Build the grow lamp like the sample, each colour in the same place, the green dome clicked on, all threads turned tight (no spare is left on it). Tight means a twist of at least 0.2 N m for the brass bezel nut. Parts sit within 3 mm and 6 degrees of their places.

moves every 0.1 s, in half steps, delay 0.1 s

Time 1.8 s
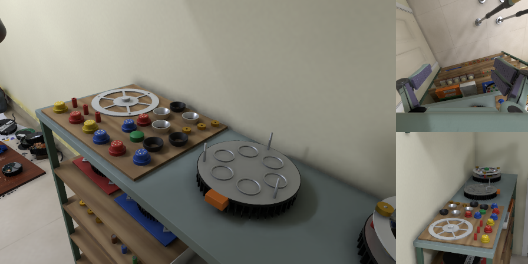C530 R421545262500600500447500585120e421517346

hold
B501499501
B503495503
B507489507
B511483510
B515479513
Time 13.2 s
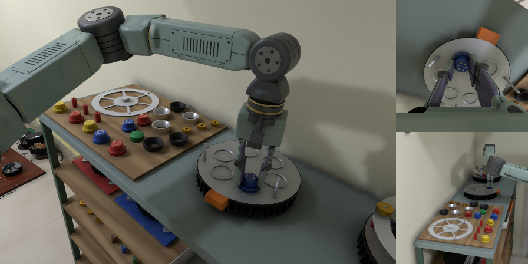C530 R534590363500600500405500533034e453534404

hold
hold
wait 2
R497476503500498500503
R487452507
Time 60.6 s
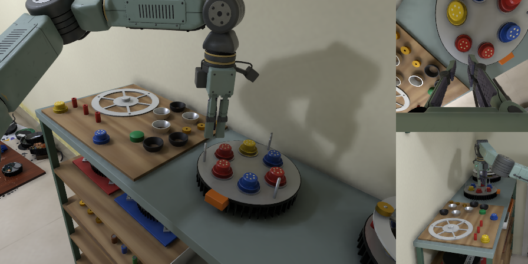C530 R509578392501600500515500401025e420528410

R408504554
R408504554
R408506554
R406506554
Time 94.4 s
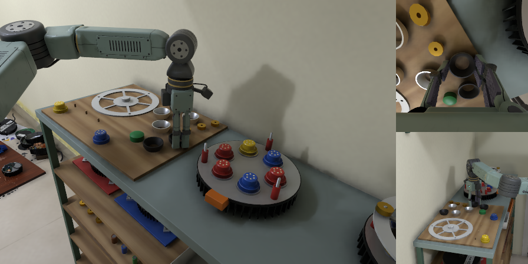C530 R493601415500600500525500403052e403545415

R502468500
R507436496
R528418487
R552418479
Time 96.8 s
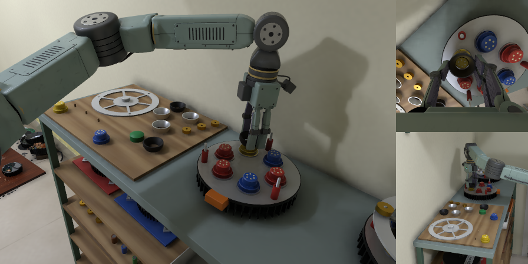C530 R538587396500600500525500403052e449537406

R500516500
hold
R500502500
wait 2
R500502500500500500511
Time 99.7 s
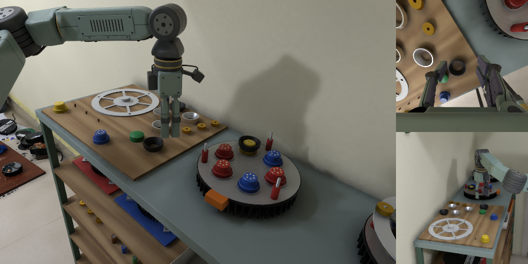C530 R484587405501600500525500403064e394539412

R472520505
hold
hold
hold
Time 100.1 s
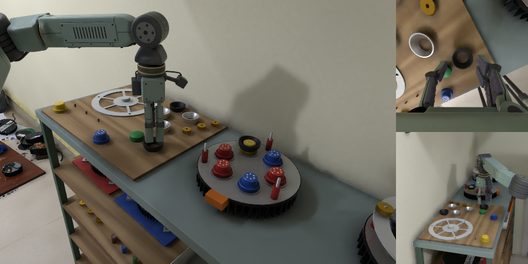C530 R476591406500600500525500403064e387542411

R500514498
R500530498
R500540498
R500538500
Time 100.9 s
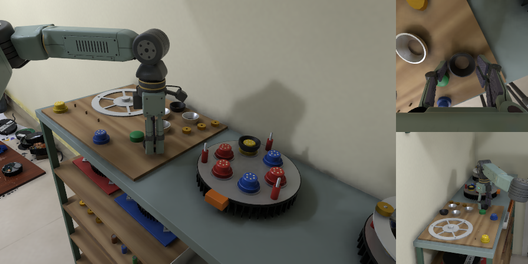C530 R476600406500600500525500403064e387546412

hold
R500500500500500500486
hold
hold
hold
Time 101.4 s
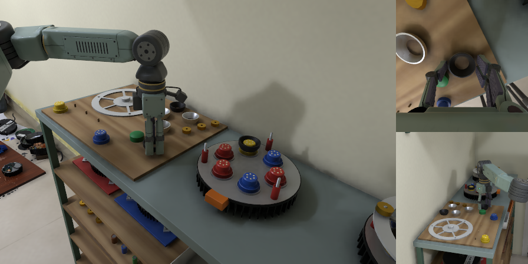C530 R476601406500600500525500403060e386546412

hold
hold
R500500500500500500495
hold
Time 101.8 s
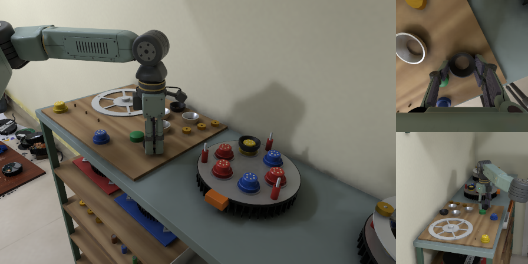C530 R476601406500600500525500403053e386546412

hold
hold
R500474500
R503444497
R519426485
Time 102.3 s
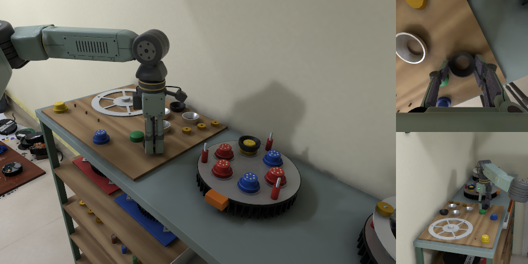C530 R476599406500600500525500403053e386545411

R540420469
R559430456
R569446448
R576462442
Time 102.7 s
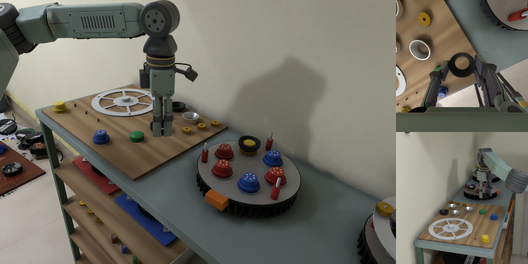C530 R484583400500600500525500403053e395536411

R581470436
R583478436e596480497
R583484436
R585492436
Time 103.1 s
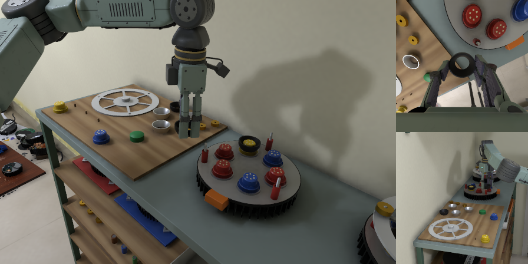C530 R503576386499600500525500403053e420528411

R581500436
R564508451
R545516466
R524512482
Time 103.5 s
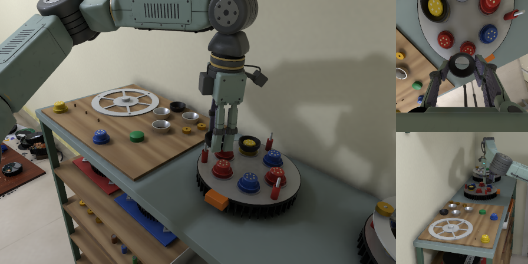C530 R517576375499600500525500403053e434526408

hold
R500500500
hold
R500502500
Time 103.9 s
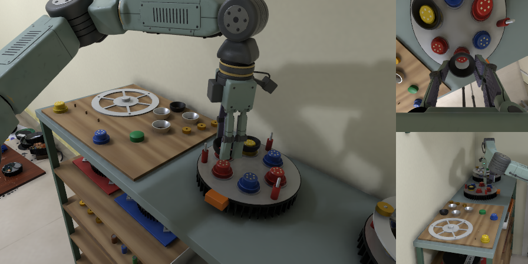C530 R520577373500600500525500403053e437527407

R500514500
R499528502
R499536502
R500536502
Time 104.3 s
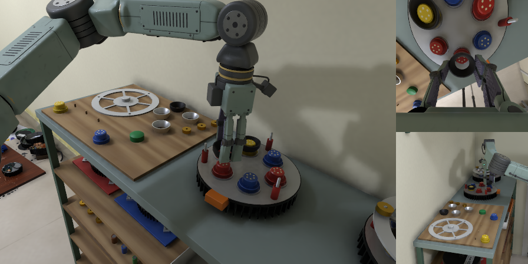C530 R520581373500600500525500403053e437529408

R500532500
R500528498
R500522500
R500516500
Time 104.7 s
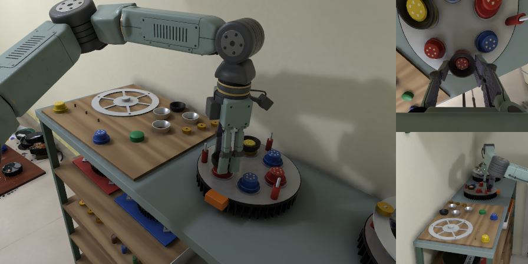C530 R520587373500600500525500403053e437531409

R500508500
hold
hold
R500500500500500500511
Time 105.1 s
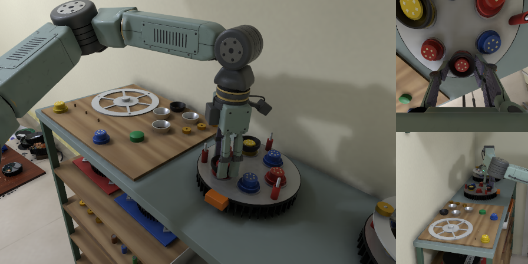C530 R520590373500600500525500403053e437532409

hold
hold
hold
hold
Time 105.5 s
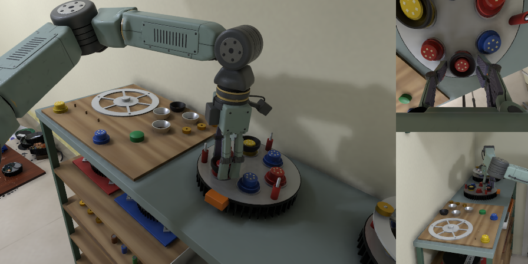C530 R520590373500600500525500403064e437532409

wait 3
R500474500
R499450502
R494442510500498500500
R485452522500496500500
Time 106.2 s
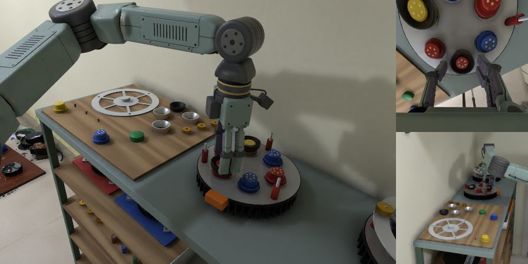C530 R520584373500600500525500403064e437530408

R468470545500494500500
R451486570500492500500
R442500581500492500500
R439506587500492500500
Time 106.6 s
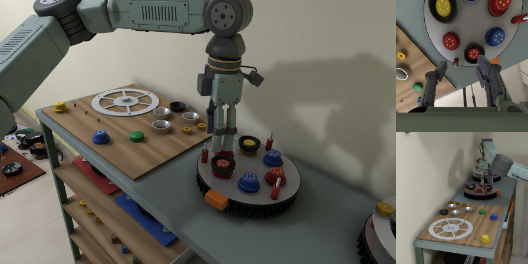C530 R514577382500600500529500404064e428527409

R443510584500494502500
R443512584500494502500e435524510
R442516582500492500500
R440518583500492500500
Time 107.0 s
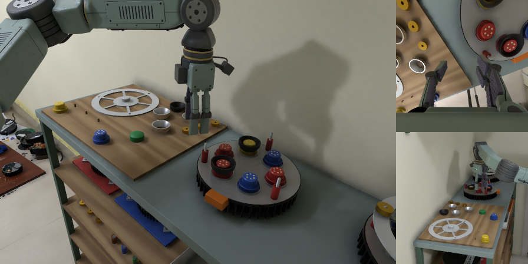C530 R501579400500600500534500406064e412531412

R440522583500492502500
R442524582500492502500
R444528582502492500500
R445532578502494500500
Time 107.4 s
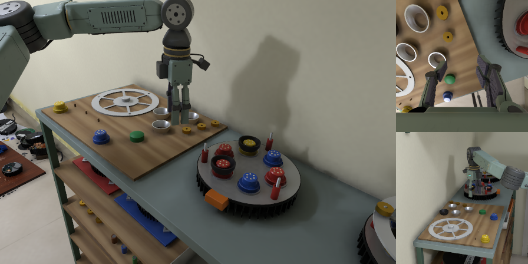C530 R489583417500600499540500408064e399536412

R459532560500494500500
R471532540500492502500
R484522520
hold
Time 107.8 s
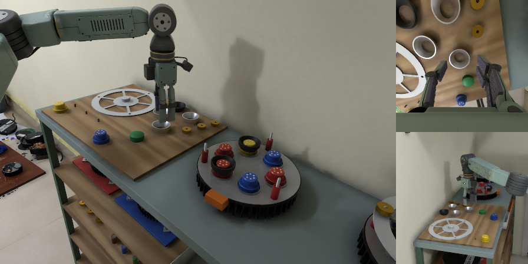C530 R479590431500600499544499410064e392540412

hold
hold
R502514500
R502530500
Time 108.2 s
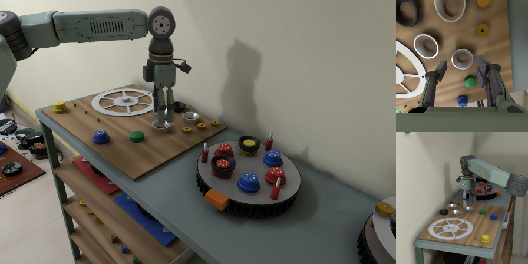C530 R479591431500600500545500411064e391541412

R500538500
R500538498
R500528500
R500518500
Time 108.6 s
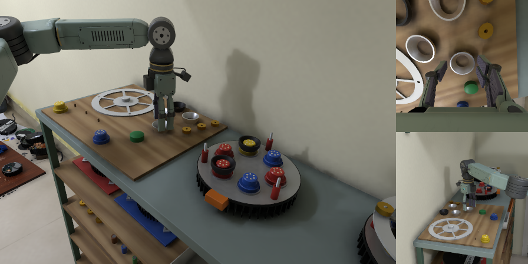C530 R479598431499600500545500411064e391544412

R500508500
hold
hold
R500500500500500500486
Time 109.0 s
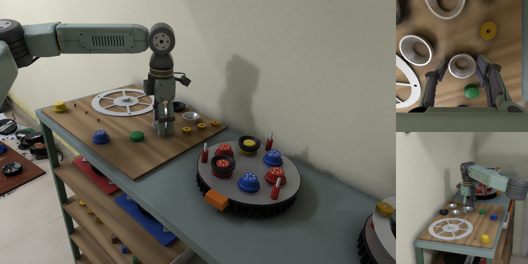C530 R479601431500600500545500411064e391545413

hold
hold
hold
hold
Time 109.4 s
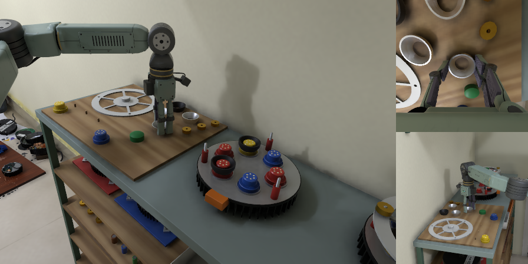C530 R479601431500600500545500411053e391545413

hold
R500500500500500500495
hold
hold
hold
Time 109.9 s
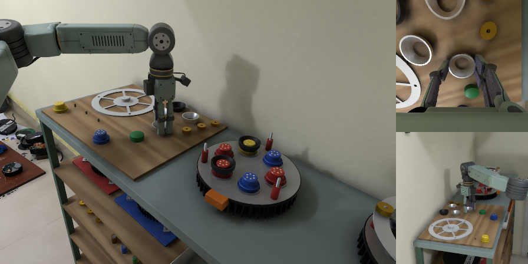C530 R479601431500600500545500411053e391545413

hold
R502470500500498500500
R507440494500496500500
R525422475500490500500
R545424456500486500500
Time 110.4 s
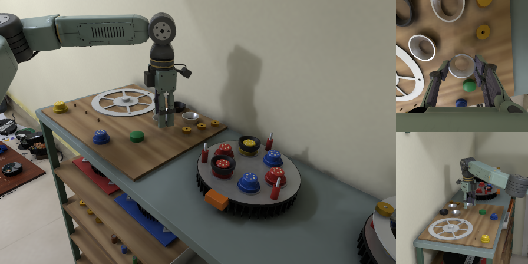C530 R480593430500600500547500412053e391542412

R562434441500484500500
R572446433500484500500
R577460427500484500500
R579470427500484500500
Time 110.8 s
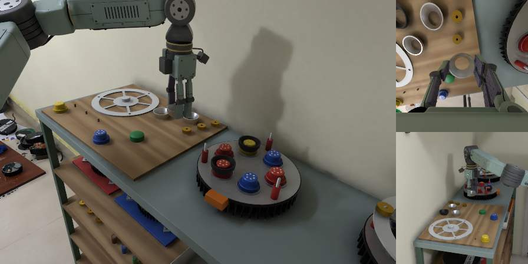C530 R493580418499600500557501418053e402533412

R580478424500484498500
R580486424500486498500
R580492422500486498500e584488489
R577498427500484500500
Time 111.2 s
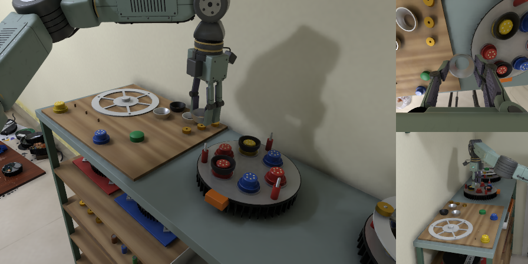C530 R510575402500600500566500425053e419527410

R564508441500484500500
R549514455500486498500
R523512478500492498500
R508504492
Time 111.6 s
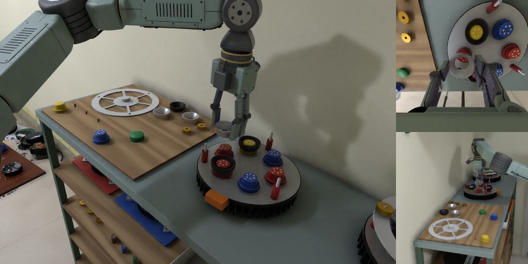C530 R522577390500600500573501432053e434525407

hold
hold
R498516500
R500530500
R500536500
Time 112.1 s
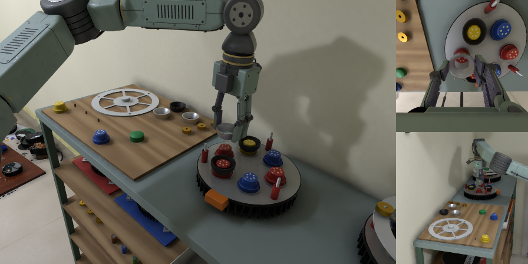C530 R523578390500600500574500432053e434526407

R500534500
R500532500
R500530500
R500522500
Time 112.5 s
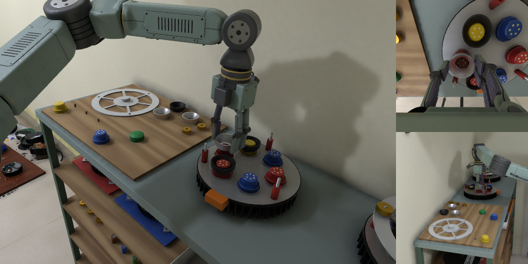C530 R523586390500600500574500432053e434529409

R500516500
hold
hold
hold
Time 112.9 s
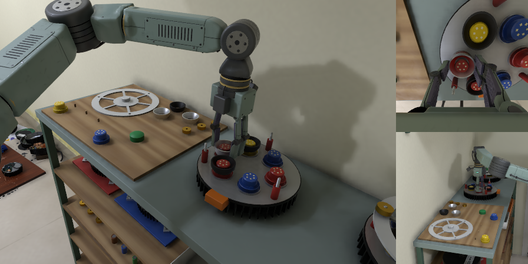C530 R523590390500600500574500432053e434531409

R500500500500500500511
hold
hold
hold
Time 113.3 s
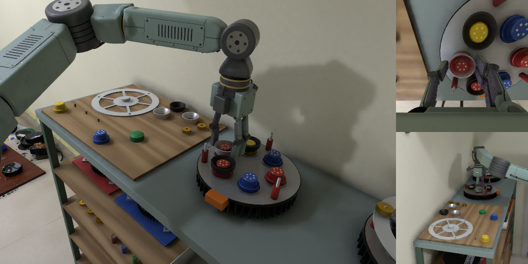C530 R523590390500600500574500432064e434531409

hold
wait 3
R500474500
R499450502
R495444512500510500500
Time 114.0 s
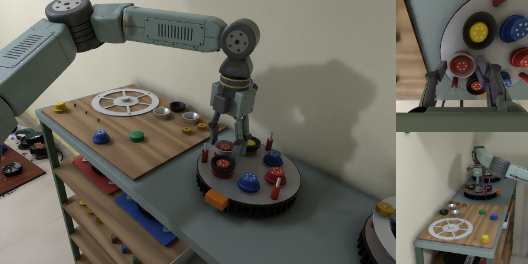C530 R523586390500600500574500432064e434528409

R488458528500520500500
R479480557500530500500
R469496584500536500500
R464506596500538500500
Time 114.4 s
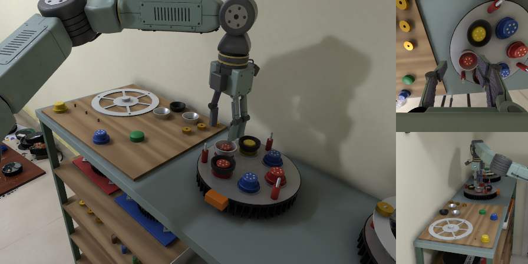C530 R520579396500600500564500423064e431528409

R463512598500538500500
R464516596500538500500
R465518597500538502500
R463520598500538502500
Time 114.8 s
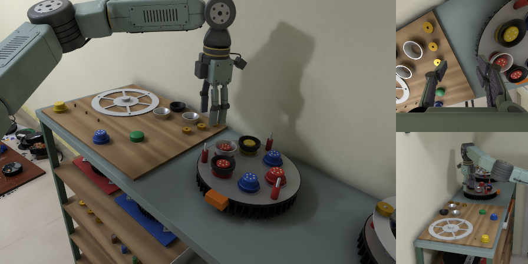C530 R512581416500600500540499409064e423533412

R463524598502540500500
R462528596502540500500
R465530591502538500500
R473530573500538500500
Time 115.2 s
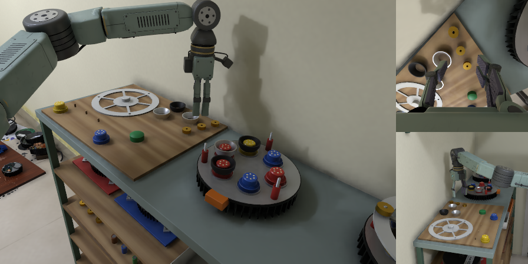C530 R504586437500600500513500401064e418539414

R482528552502536500500
R492518525502524500500
R498506507
hold
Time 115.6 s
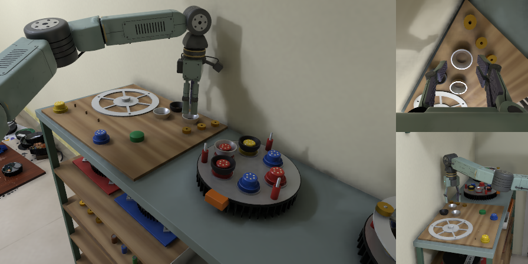C530 R500591448500600500489500401064e417543415

hold
R500514500
R500528500
R500538500
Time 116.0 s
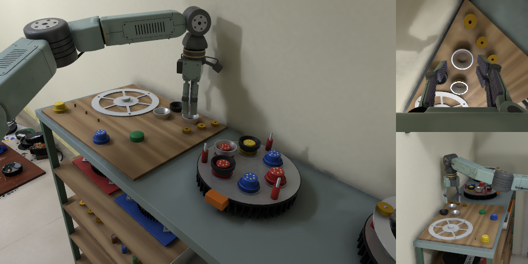C530 R500593448500600500489500401064e416544416

R500538498
R500530498
R500516500
R500508500
